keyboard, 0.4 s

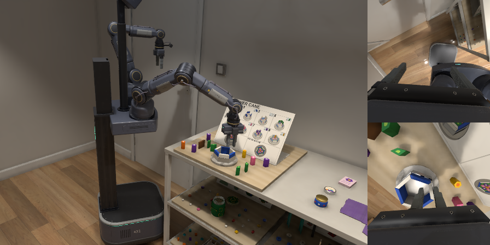R 290 673 1428, 1 100 0, 97 -1 23, 24. L -165 376 2118, 0 100 0, 31 0 -95, 110. Base. Camera 776, 1 36 93, 100 -4 0

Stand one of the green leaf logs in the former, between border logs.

R> a63 r3 w74 e30 L> w1
